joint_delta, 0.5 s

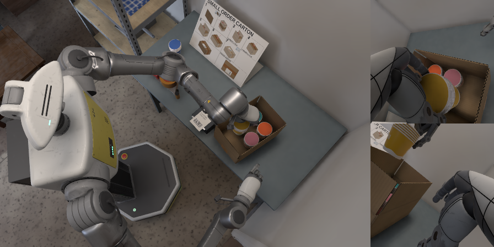R joints 19 57 -51 96 -16 2 69, 626 -234 200, 40 34 -85, 65 55 53, 52, tips 11 4 134, 16 98 136, 7 47 80, -11 43 71. L joints 54 15 -49 97 35 -99 48, 635 -27 301, -22 13 -97, -92 31 25, 45, tips 12 -9 134, 16 -92 135, 7 -48 68, -11 -46 60. Torso joints 902. Base. Camera 389 -329 1374, 1 32 -95, 96 -25 -7

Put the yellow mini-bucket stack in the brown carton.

R500500500500500500500499t500500500m500500499r500500499 L421513458502442566499485t499488500i501512500m500500500r500500500 B500500500
